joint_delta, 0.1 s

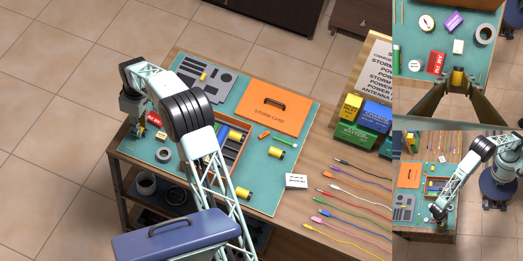R joints -36 47 82 0 50 140, 759 526 850, 0 0 -100, -97 25 0, 32. Torso joints 20. Base. Camera -346 174 2612, 54 6 -84, 18 -98 4

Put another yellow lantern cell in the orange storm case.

R500498499500503500492 B500500500
